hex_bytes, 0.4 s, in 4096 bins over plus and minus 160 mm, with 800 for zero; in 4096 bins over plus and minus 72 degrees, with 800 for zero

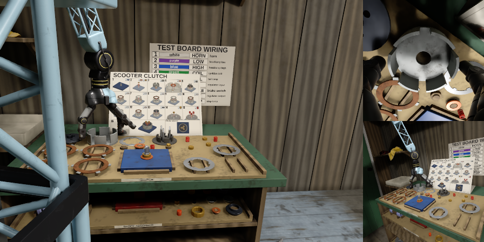R -301 348 1014, 0 100 0, 80 0 60, 129, tips 0 -79 177, 30 120 161, 0 74 179, -30 121 161. Camera 405, 1 28 96, 100 -4 0

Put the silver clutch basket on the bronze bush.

8008008008008008002D580083B7FD8007FD8048007C6801800800800
